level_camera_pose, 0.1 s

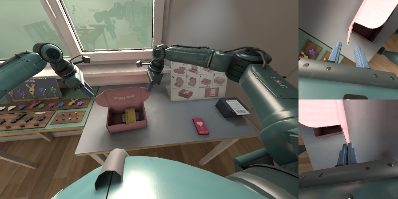R -1 381 469, -25 97 -2, -21 -3 98, 2. L -293 339 393, 22 96 16, 47 4 -88, 35. Base. Head -15 45. Camera 559, 0 71 71, 100 0 0
R500595367475597498479497598002 L427585348522596516547504412035 B500500500 E500500

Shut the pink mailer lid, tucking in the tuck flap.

R500595367474597498479497598003 L428588349521596517547505412035
